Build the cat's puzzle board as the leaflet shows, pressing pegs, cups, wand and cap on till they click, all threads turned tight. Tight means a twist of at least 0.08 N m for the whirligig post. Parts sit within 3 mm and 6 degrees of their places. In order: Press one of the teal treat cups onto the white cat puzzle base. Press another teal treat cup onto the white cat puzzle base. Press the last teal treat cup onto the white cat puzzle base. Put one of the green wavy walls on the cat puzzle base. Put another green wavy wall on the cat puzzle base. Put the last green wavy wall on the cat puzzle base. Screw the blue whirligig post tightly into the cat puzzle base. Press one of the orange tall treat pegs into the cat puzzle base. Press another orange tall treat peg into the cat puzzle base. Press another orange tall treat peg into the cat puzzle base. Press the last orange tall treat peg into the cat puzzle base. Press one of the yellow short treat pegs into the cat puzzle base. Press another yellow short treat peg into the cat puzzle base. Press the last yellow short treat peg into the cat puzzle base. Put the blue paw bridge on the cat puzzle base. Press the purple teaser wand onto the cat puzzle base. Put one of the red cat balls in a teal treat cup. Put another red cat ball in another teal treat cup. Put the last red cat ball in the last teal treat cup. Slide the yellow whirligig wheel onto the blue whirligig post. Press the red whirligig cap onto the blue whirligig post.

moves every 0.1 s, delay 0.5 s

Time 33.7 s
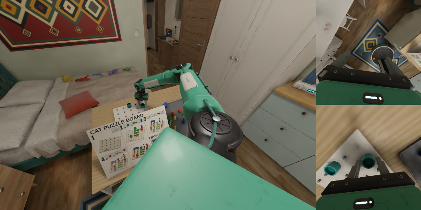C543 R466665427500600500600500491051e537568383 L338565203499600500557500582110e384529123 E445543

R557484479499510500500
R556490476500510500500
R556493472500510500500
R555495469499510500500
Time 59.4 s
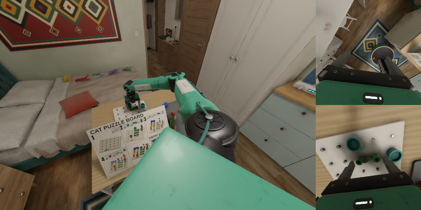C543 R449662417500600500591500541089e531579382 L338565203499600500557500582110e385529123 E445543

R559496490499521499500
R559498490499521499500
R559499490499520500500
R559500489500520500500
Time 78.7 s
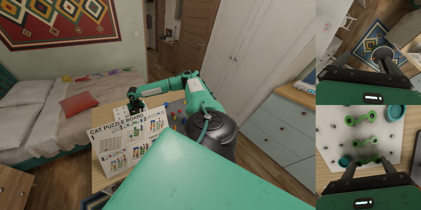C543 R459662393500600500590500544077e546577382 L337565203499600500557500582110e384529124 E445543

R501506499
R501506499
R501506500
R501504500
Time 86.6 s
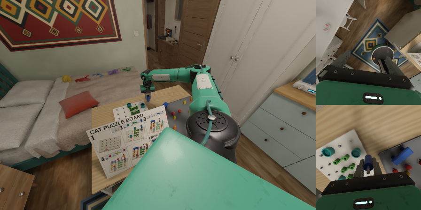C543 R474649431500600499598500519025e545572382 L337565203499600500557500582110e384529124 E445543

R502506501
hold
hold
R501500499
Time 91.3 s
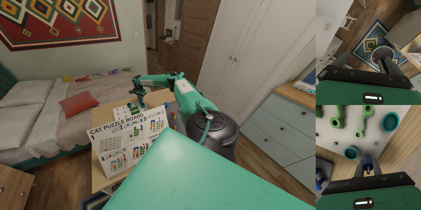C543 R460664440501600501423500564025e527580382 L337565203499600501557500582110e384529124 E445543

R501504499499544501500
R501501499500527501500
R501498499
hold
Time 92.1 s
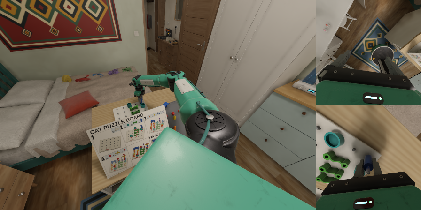C543 R460664439501600500537500593024e528579382 L338565203499600500557500582110e384529123 E445543

hold
R501499499
hold
R500501499500497500500
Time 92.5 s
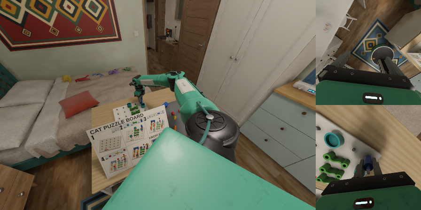C543 R460664439500600500537500593024e528579382 L338565203499600500557500582110e385529123 E445543

R500501499500481500500
R501500499500463500500
R501500500501453500500
R501501500501448500500
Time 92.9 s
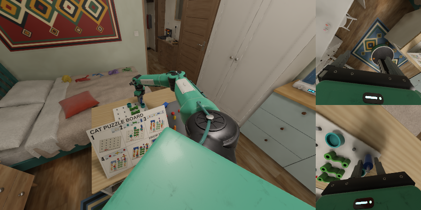C543 R460663440500600500538500593036e528579382 L338565203499600501557500582110e384529124 E445543

R501501499501446500500
R501500499501446500500
R501500499501446500500
R501501500501446500500
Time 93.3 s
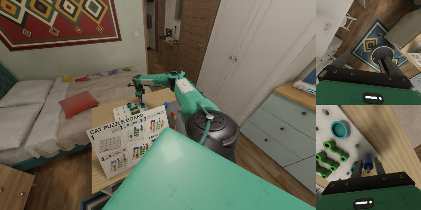C543 R460663440500600500490500600036e528579382 L338565203499600500557500582110e384529124 E445543

R500501500501446500500
R500500499501446500500e496497500
R500500499501446500500
R501500499501446500500
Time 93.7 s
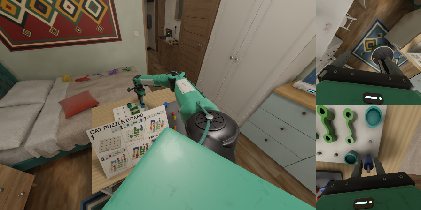C543 R460663439500600500420500560036e528580382 L338565203499600500557500582110e384529124 E445543

R501501499500446500500
R501500499501446500500
R500500499501446500500
R500500499501446500500
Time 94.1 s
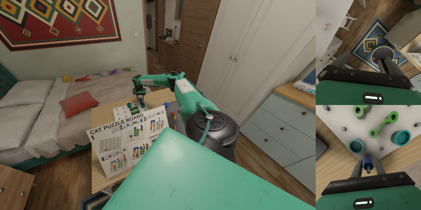C543 R460664440500600500402500481036e528579382 L338565203499600500557500582110e384529124 E445543

R501501499501446500500
R501500499500446500500
R501500499500446500500
R500500499501445500500
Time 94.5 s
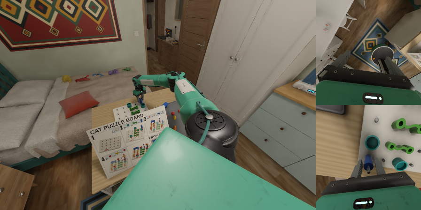C543 R460663440500600500448500415036e528580382 L338565203499600500557500582110e384529123 E445543

R501500499501446500500
R501500499500446500500e496497500
R501501499500446500500
R501500500501447500500
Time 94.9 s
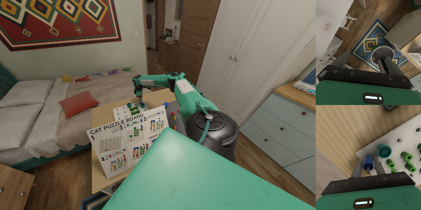C543 R460664439500600500528500404036e528580382 L338565203499600500557500582110e384529123 E445543

R501501499501450500500
R501500499500457500500
R501500499500475500500
R501500499500491500500
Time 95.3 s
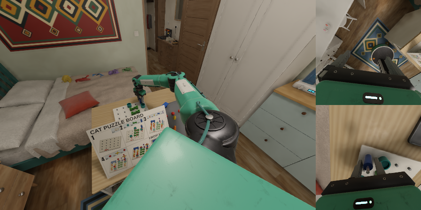C543 R460663439500600500590500456036e528580382 L338565203499600500557500582110e384529123 E445543

hold
R501500500500500500484
hold
hold
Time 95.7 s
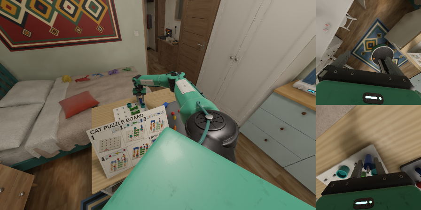C543 R460663439500600500599500515036e528580382 L338565203499600500557500582110e384529124 E445543

hold
R501500499500504500500
R501500499500519500495
R501501499500536500500
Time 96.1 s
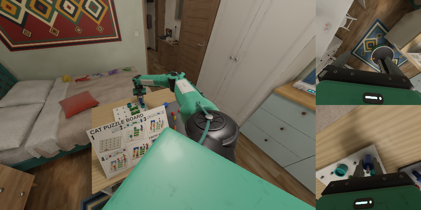C543 R460663439500600500599500517025e528580382 L338565203499600500557500582110e384529123 E445543

R500501499500547500500
R500501499500553500500
R500501499499554500500
R501501499499554501500
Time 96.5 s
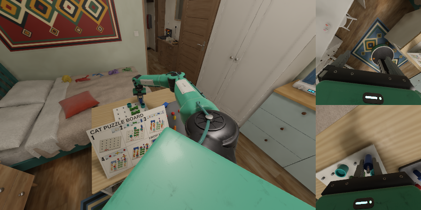C543 R460663439500600500600500504025e528580382 L338565203499600500557500582110e384529123 E445543

R501501499500555501500e498497501
R501501499499554500500
R501501499499554500500
R501501499500554500500
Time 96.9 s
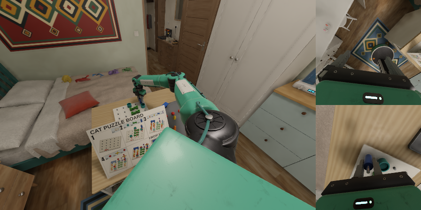C543 R460663439500600500575500433025e528580382 L338565203499600501557500582110e384529124 E445543

R501500499499554500500
R501501499499554500500
R501501499499554500500
R501501499499554500500
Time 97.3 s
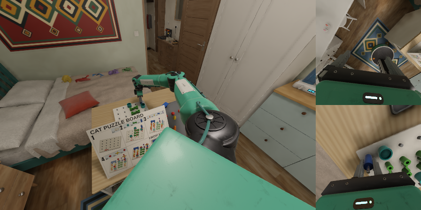C543 R460664440500600500500500400025e528580382 L338565203499600500557500582110e384529124 E445543

R501500499499554500500
R501500499499554501500
R501500499499554501500
R501500499499554501500e496498501
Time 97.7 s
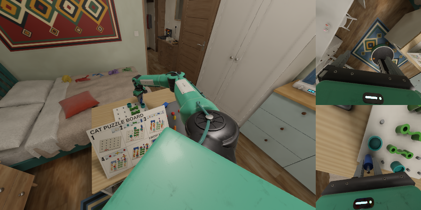C543 R460664440500600500426500432025e528580382 L338565203499600500557500582110e384529124 E445543

R501500499499554501500
R501500499499554500500
R501500499499555500500
R501500499500554501500
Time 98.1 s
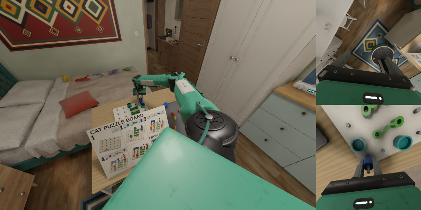C543 R460664440500600500400500508025e528580382 L338565203499600500557500582110e384529123 E445543

R501500499499553501500
R501500499499554500500
R501500499499550500500
R501500499499543500500
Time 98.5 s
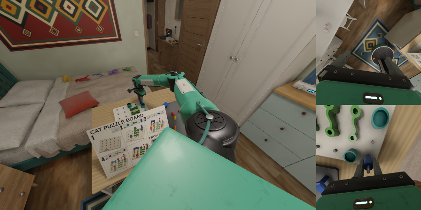C543 R460664440500600500440500580025e528580382 L338565203499600500557500582110e384529123 E445543

R501500499500526500500
hold
hold
R501500499500500500500
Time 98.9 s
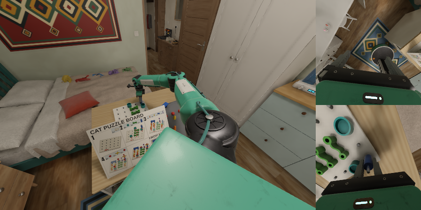C543 R460664439500600500515500599025e528580382 L338565203499600500557500582110e384529123 E445543

R501500499500500500512
hold
hold
hold
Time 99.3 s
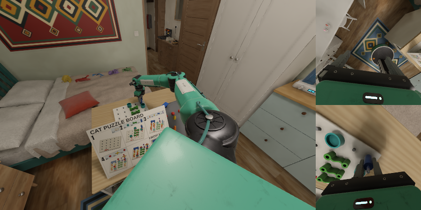C543 R460664439500600500537500593025e528580382 L338565203499600500557500582110e384529123 E445543

R501501499500497500500
R501501499500481500500
R500500500500464500500e495498500
R500500500500453500500
R500500499501448500500
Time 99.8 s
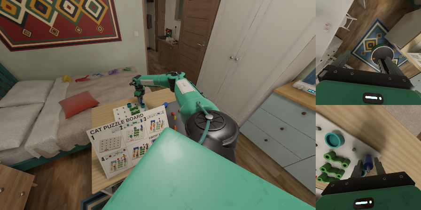C543 R460664439500600500537500593037e528580382 L338565203499600500557500582110e384529123 E445543

R501500499501447500500
R501500499501446500500
R501500499500445500500
R501501500500446500500
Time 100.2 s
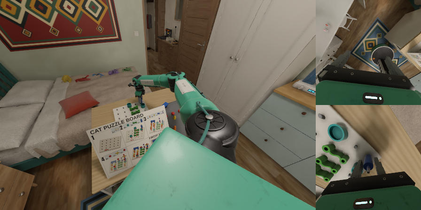C543 R460663440500600500500500600037e527579382 L338565203499600500557500582110e384529124 E445543

R500501500501446500500
R500500499501446500500
R501500499501445500500
R501500499501445500500e496497501
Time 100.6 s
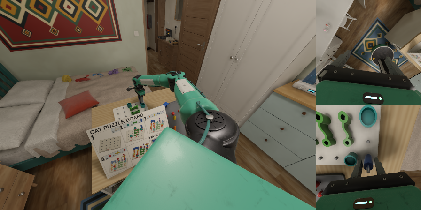C543 R460663439500600500427500568037e528580382 L338565203499600500557500582110e384529124 E445543

R500500499500446500500
R500500499500446501500
R501501499500446501500
R501500499501446500500
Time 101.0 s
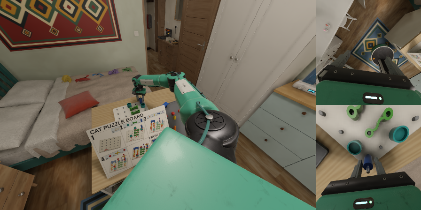C543 R460663440500600500400500491037e528580382 L338565203499600500557500582110e384529124 E445543

R501500499501446500500
R501500499501447500500
R501501499501446500500
R501501499500445500500
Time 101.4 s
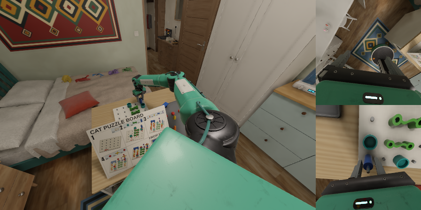C543 R460664440500600500439500420037e528580382 L338565203499600500557500582110e384529124 E445543

R501500499500446500500
R500500499501446500500
R501500499501446500500
R501500499500447500500e496497500
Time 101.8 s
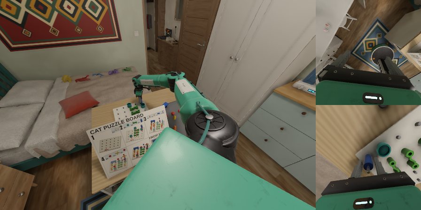C543 R460664439500600500518500402037e528580382 L338565203499600500557500582110e384529124 E445543

R501500500500450500500
R501500500501456500500
R501501499500474500500
hold
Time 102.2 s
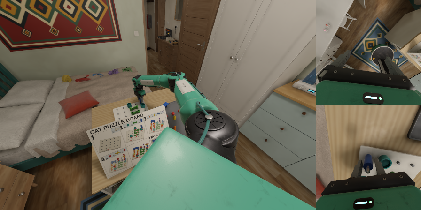C543 R460664439500600500585500447037e528580382 L338565203499600500557500582110e384529124 E445543

R501500499500499500500
R501500499501500500484
hold
hold
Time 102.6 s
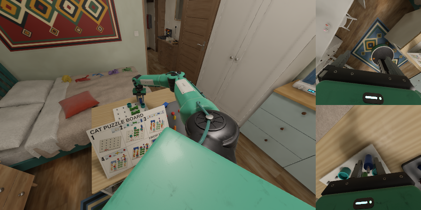C543 R460664439500600500599500514037e528580382 L338565203499600500557500582110e384529124 E445543

hold
R501500499500503500495
R501500499500519500500
R501500499499537500500
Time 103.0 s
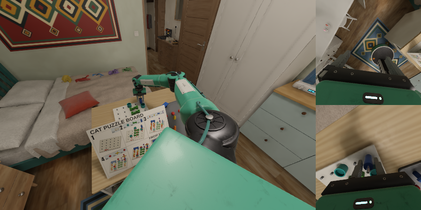C543 R460664439500600500599500517025e528580382 L338565203499600500557500582110e384529124 E445543

R500501499499548500500
R500501499499552500500
R500500499500553501500
R501500499500554501500
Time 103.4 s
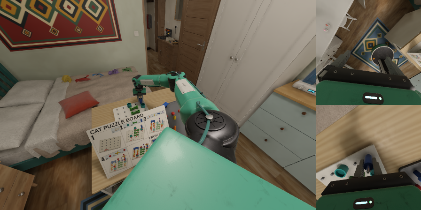C543 R460664439500600500600500504025e528580382 L338565203499600500557500582110e384529123 E445543

R501500499499554501500
R501500499499554501500
R501500499499555500500e495498500
R501500499499555500500
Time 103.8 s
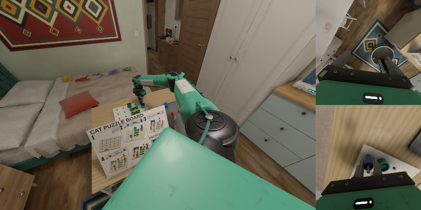C543 R460664439500600500575500433025e528580382 L338565203499600500557500582110e384529124 E445543

R501501499499554500500
R501501499499554500500
R501501499499554500500
R501501499499554500500
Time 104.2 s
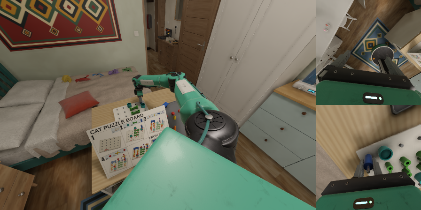C543 R460664439500600500501500400025e528580382 L338565203499600500557500582110e384529123 E445543

R501500499499554500500
R501500499499555501500
R501500499499555501500
R501500499499554501500e496497501
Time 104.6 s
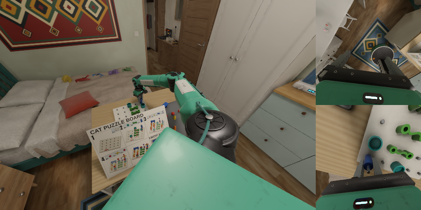C543 R460664440500600500427500432025e528580382 L338565203499600500557500582110e384529124 E445543

R501500499499554501500
R501500499499554500500
R501500499499554500500
R501500499499554501500
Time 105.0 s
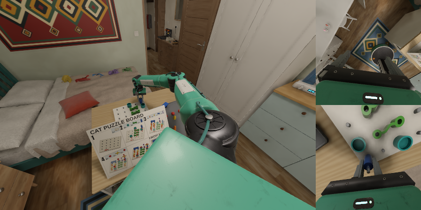C543 R460664440500600500400500509025e528580382 L338565203499600500557500582110e384529123 E445543

R501500499499554501500
R501500499499553500500
R501500499499550500500
R501500499500543500500
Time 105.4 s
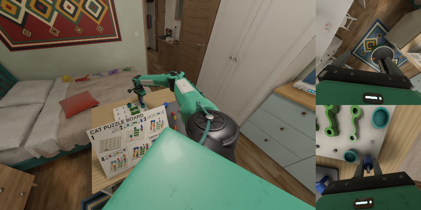C543 R460664440500600500439500579025e528579382 L338565203499600500557500582110e384529123 E445543

R501500499500526500500
hold
hold
hold
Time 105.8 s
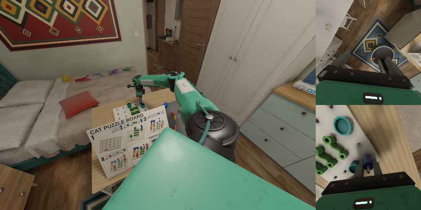C543 R460664439500600500515500599025e528580382 L338565203499600500557500582110e384529123 E445543

hold
hold
hold
hold
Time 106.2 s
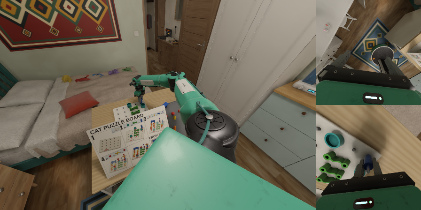C543 R460664439500600500537500593025e528580382 L338565203499600500557500582110e384529123 E445543

R501500499500500500512
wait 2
R501500499
R501500499500490500500
R501500499500472500500
R501500499500458500500
R501500500500450500500
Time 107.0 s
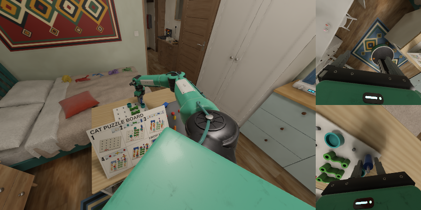C543 R460664439500600500537500593037e528580382 L338565203499600500557500582110e384529123 E445543

R501501500501447500500
R500501499501446500500e498497499
R500500499501445500500
R500499499501446500500
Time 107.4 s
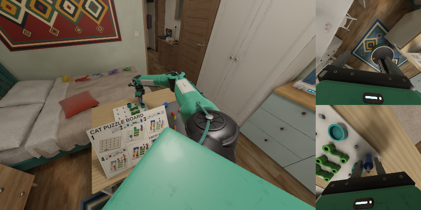C543 R461664439500600500500500600037e528580382 L338565203499600500557500582110e384529124 E445543

R501500499500446500500
R501501500500446500500
R500501499501446500500
R500500499501446500500
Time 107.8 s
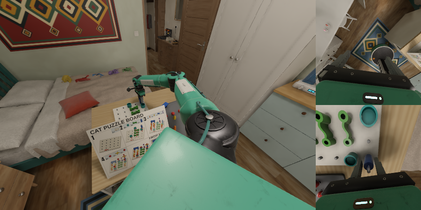C543 R460664440500600500427500568037e528579382 L338565203499600500557500582110e384529123 E445543

R501500499501446500500
R501500499500446500500
R501500499500446500500
R500500499501446501500
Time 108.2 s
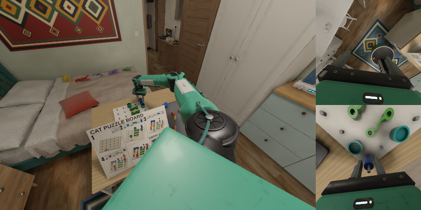C543 R460664439500600500400500492037e528580382 L338565203499600500557500582110e384529123 E445543

R500500499501446501500e497498501
R501500499500446500500
R501500500501445500500
R501501499501446500500
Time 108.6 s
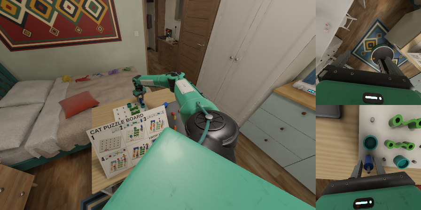C543 R460664439501600500439500421037e528580382 L338565203499600500557500582110e384529123 E445543

R501500499501446500500
R501500499500446500500
R501500499500446500500
R501500499501446500500
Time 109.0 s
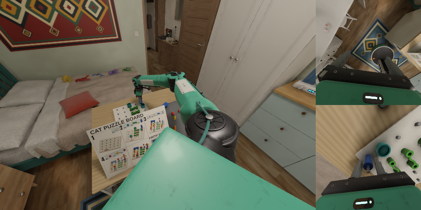C543 R460664439500600500518500402037e528580382 L338565203499600500557500582110e384529124 E445543

R501501499501448500500
R501501500500452500500
R501500500500465500500
R501500499500484500500
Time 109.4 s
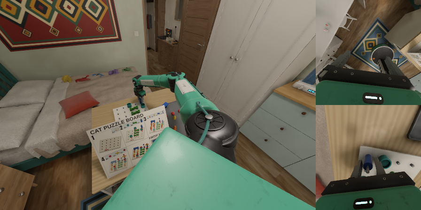C543 R460664439500600500585500447037e528580382 L338565203499600500557500582110e384529123 E445543

hold
hold
R501500499500501500484
hold
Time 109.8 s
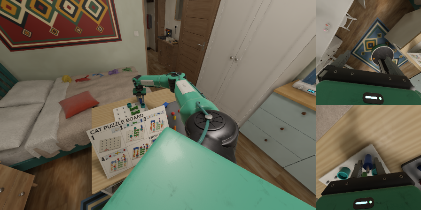C543 R460664439500600500599500513037e528581382 L338565203499600500557500582110e384529123 E445543

hold
hold
R501501499500510500500
R501501499500528500495e496497501
